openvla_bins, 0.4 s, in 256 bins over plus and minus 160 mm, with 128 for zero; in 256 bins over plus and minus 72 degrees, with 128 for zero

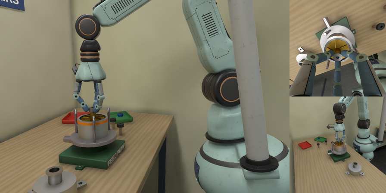R -173 35 741, 0 98 21, 95 -6 31, 21, tips 0 -19 147, 17 9 147, -16 9 148. Base. Camera 356, 0 -98 -20

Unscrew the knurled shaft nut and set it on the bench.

128 130 128 128 128 128 7 128 138 122 114 121 119 140 121 119 128 128 128
